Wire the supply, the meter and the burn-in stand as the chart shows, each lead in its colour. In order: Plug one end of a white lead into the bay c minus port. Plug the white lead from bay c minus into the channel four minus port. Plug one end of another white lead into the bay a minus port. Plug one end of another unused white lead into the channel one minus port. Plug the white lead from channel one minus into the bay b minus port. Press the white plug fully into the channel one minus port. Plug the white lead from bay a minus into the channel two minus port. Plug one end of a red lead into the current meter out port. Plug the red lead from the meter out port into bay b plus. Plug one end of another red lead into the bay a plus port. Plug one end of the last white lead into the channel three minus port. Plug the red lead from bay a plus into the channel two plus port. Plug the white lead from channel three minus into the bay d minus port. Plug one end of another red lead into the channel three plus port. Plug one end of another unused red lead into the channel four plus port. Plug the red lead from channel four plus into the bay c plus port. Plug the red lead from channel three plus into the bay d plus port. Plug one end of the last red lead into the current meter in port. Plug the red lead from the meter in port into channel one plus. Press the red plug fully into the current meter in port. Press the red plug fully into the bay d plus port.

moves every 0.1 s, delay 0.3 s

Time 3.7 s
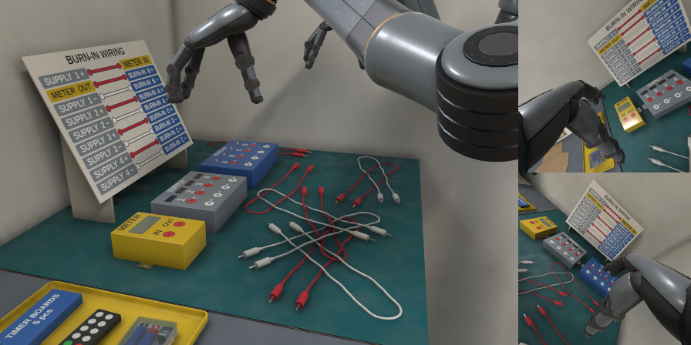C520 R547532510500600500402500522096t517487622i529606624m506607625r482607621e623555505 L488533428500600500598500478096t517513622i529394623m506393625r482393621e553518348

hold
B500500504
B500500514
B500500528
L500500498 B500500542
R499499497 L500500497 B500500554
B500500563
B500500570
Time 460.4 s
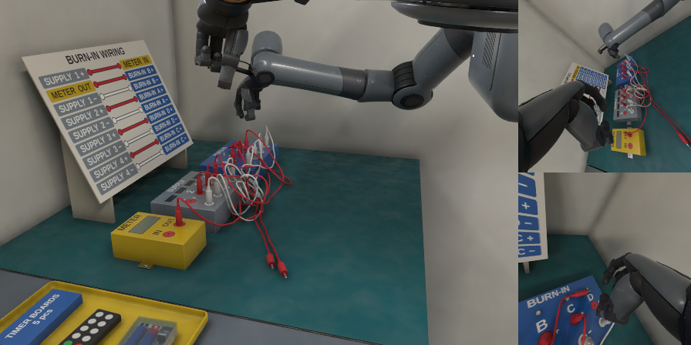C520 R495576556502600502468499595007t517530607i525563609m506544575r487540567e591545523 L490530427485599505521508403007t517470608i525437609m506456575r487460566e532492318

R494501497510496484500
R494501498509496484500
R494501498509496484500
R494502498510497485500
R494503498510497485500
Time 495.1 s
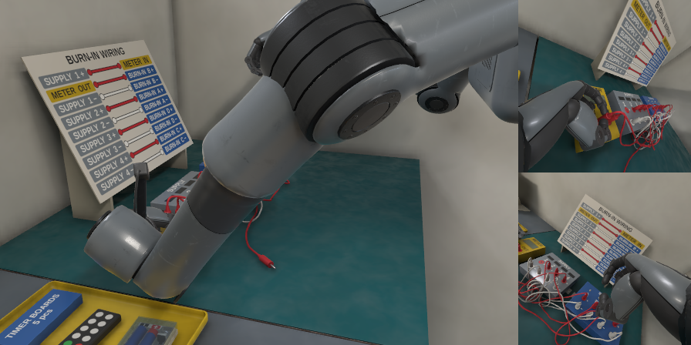C520 R509542521488598485401489511007t518530608i525563609m506544575r487540567e612549525 L465587428554530579584473453000t516465607i525445609m506455563r486457556e518512342

Lt504486494i499514489
L501503500t505484493i499516488
Lt505483491i499517486
L500503500t505482491i499518485
L500504500
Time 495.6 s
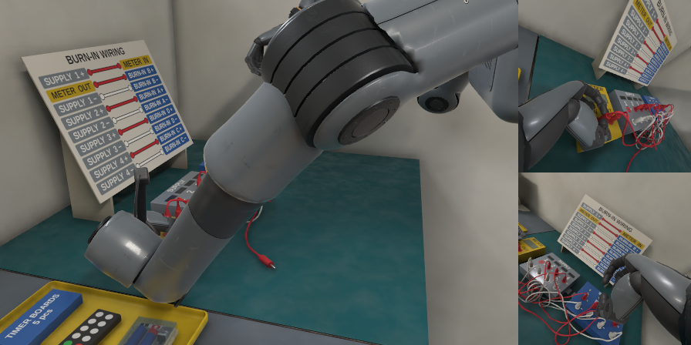C520 R509542521488598485401489511007t518530608i525563609m506544575r487540567e612549525 L465588428553530579584473453000t516465607i525445609m506455563r486457556e518513342

hold
hold
hold
hold
hold
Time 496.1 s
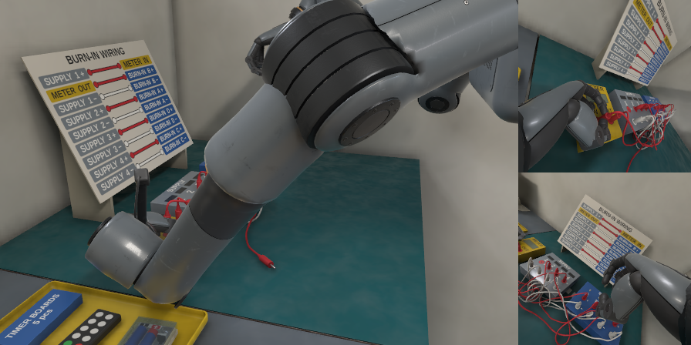C520 R509542521488598485401489511007t518530608i525563609m506544575r487540567e612549525 L465589428554530579584473453000t515465607i525445609m506455563r486457556e518514343

hold
hold
L500499500500500504500t504488495i499513491
L500497500498500509500t501497499i500503498
L499495500493500511500t500501500i500499500
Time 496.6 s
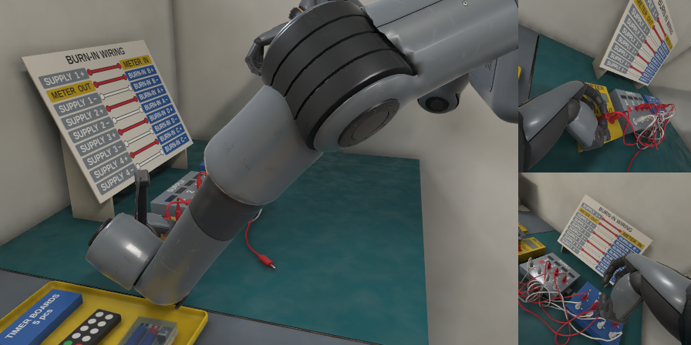C520 R509542521488598485401489511007t518530608i525563609m506544575r487540567e612549525 L465589428554530579584473453000t515464607i525445609m506455563r486457556e518514343

L499494499488500511500t500502500i500499500
L500494500486500511500t500502500i500498500
L501495500486500511500t500503500i500497500
L501495501486500510500i500497500
L500495500485500510500t501501500i500496500m500501503r500501503
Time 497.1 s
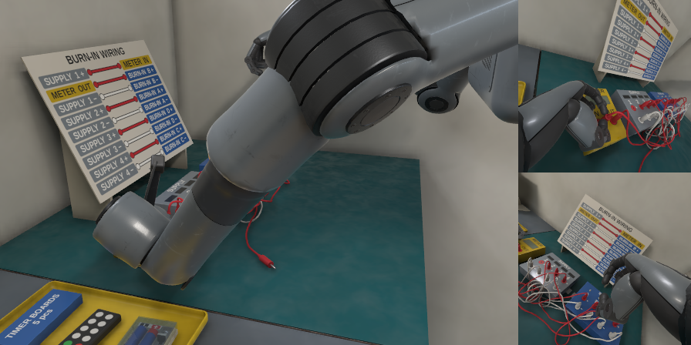C520 R509542521488598485401489511007t518530608i525563609m506544575r487540567e612549525 L465588428546551572588482457001t515467607i525443609m506455563r486457556e519508337

L500495500485500510500t502500500m500501507r500501505
L501495501486500510500m500502507r500501505
L500495501486501511500m500500507r500501505
L500496501486501511500m500500505r500501505
L501496501485500510500r500501504
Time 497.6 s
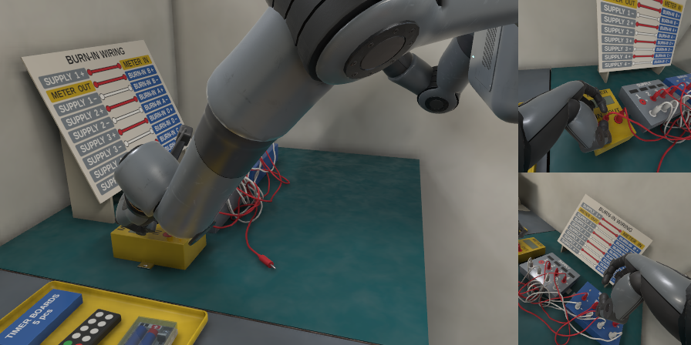C520 R509542521488598485401489511007t518530608i525563609m506544575r487540567e612549525 L465586428534576555591488461005t516468607i525438609m506456569r487458560e518497336

L501496501485500510500r500501503
L501496501485500511500
L501498501486500510500
L501499501486500510500
L500499500485500510500
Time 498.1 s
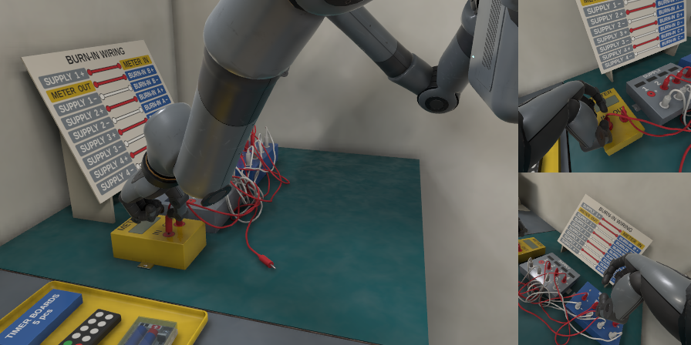C520 R509542521488598485401489511007t518530608i525563609m506544575r487540567e612549525 L464585427517594531593496463005t517468607i525438609m506456574r487460566e515486341

L501499501486500510500
L501499501487500509500e496495513
L501500500491500506500
Le499503501
L500500500499500501500
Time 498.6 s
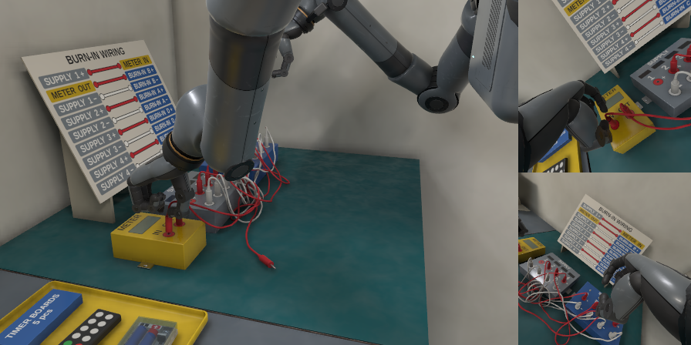C520 R509542521488598485401489511007t518530608i525563609m506544575r487540567e612549525 L464584427499600506593503463005t517468607i525438609m506456574r487460566e512480350

hold
hold
hold
hold
Lt501498500i500504499
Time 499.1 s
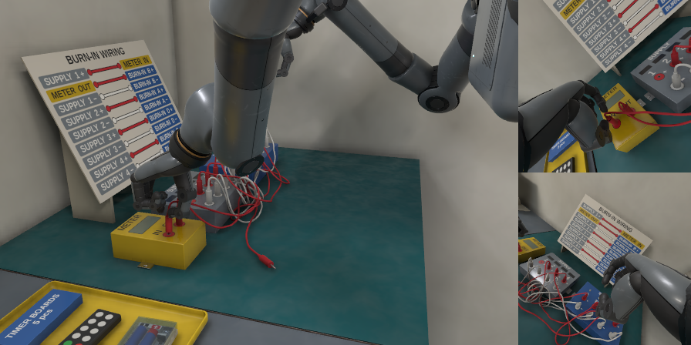C520 R509542521488598485401489511007t518530608i525563609m506544575r487540567e612549525 L464584426496600502593504463005t517468607i525438609m506456574r487460566e512480351

L501500501t501496500i500505499
L501500503
L501500503t500499500i500502499
Lt501493497i499508496m500500498r500500498
L501502500t500501500i500500501m500500501r500500501
L501505500t501495498i500505498m500500499r500500499
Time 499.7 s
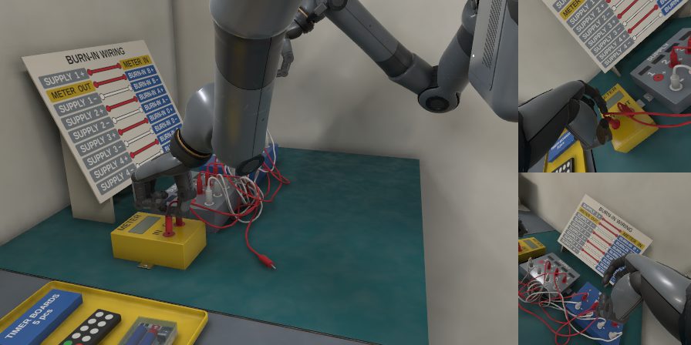C520 R509542521488598485401489511007t518530608i525563609m506544575r487540567e612549525 L464584427496600503593504463000t518465607i525443608m506456574r487460566e512480351

L500508500t501493497i500507497m500500497r500500497
L500508500r500500497
L500509499t501494498i500506497m500500497r500500497
L500511498m500500497r500500497
L500514498t501495499i499505497m500500497
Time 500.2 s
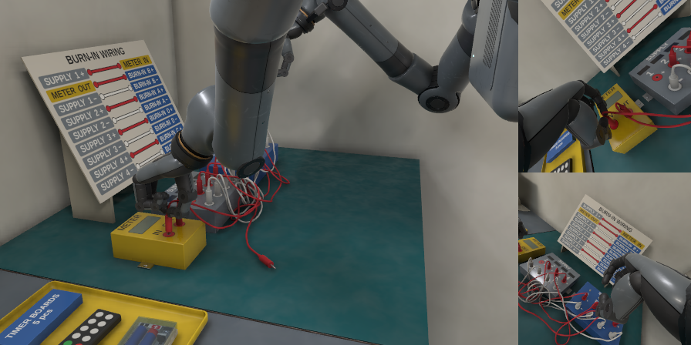C520 R509542521488598485401489511007t518530608i525563609m506544575r487540567e612549525 L464586428496600503593505463000t517464606i525445608m506456572r487460564e511482351

L500516498i499506497m500500497r500500497
L500517498t501493498i499508496m500500497
L500518497t502489497i499511495m500500497r500499497
L501518497i499512495m500499498
L501519497t502488497r500499499
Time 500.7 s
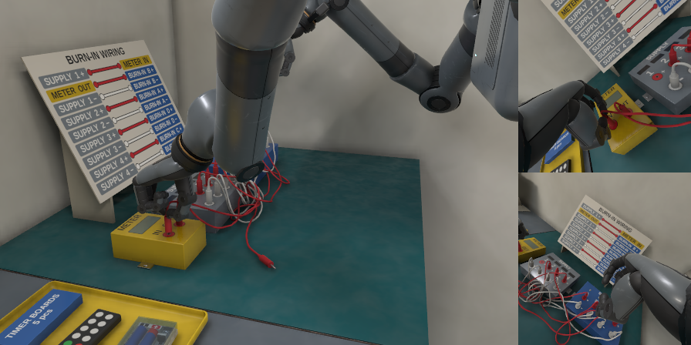C520 R510542521487598485401489511007t518530608i525563609m506544575r487540567e612549525 L464586428495600503593506463000t517463604i525444607m506456567r487460560e511484351

Lt503487497i499513494r500499500
hold
Lt503486496i499514493
hold
Lt503485496i499515493
L501520496t503485495i499515492
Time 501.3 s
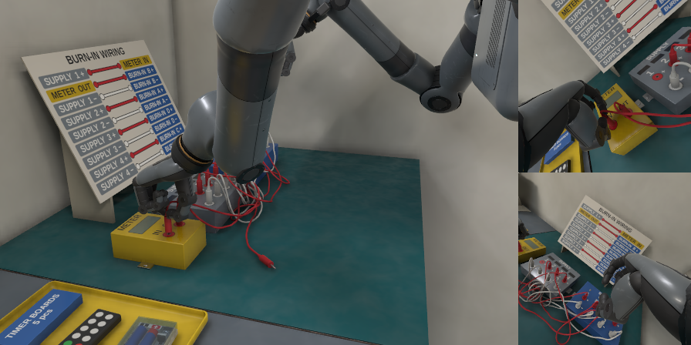C520 R510542521487598485401489511007t518530608i525563609m506544575r487540567e612549525 L464587428495600504593506463000t517464604i525444607m506455565r487458558e511484351

hold
L501521495t503484494i498516491
L502521494
Lt504482494i499517491m500500499r500499499
L500517497
L500519497t504484495i499514493
L500520497
Lt504486496i499513494
L500521497
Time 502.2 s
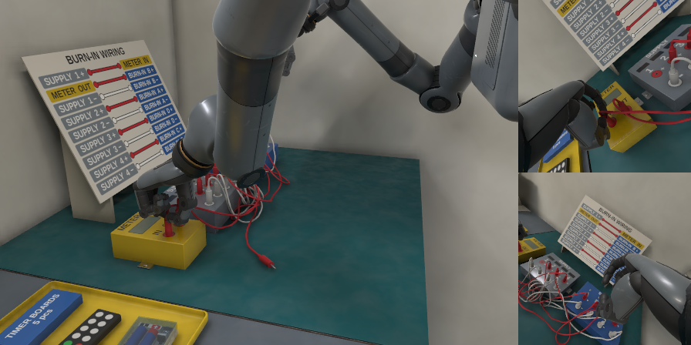C520 R510542521487598485401489511007t518530608i525563609m506544575r487540567e612549525 L464588427495600504593506463000t516463604i525446606m506455564r486457557e511485351

Li499512494
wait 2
L500516497t503489497i499510495
L501511496t502496501i500503500m500501504r500502504
L501506496t501505503i500494502m500500506r500502507
L502503496t501508504i501491503m500502508r500500507
L501501497t501510504i501490503m500500507r500500506
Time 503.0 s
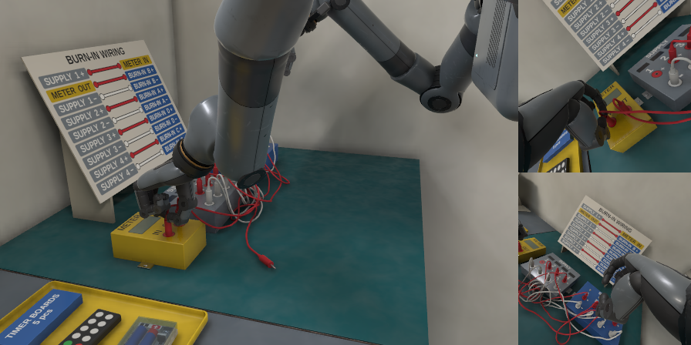C520 R510542521487598485401489511007t518530608i525563609m506544575r487540567e612549525 L464588427495600504593506463000t516463604i525446606m506455564r486457557e512485350

L500499497t501506502i501490504m500500505r500501504
L498498498t500501501i501491504
L496496497
L494490496t500499500i501493503
L492482494
